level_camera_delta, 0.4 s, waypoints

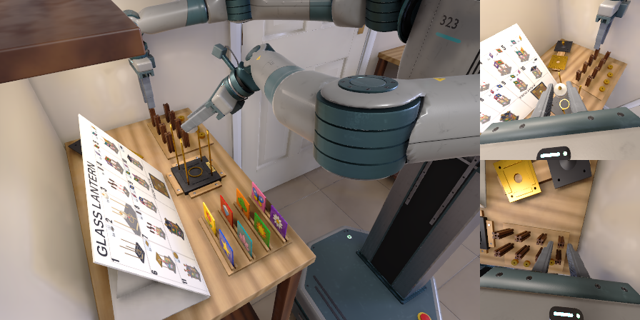R -328 518 906, 0 100 0, -51 0 86, 36. L -135 426 638, -72 67 18, 25 0 97, 34. Base. Camera 630, 0 66 75, 100 1 0

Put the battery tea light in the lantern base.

R500500500500500500500 L495607501500500501492 B500500500
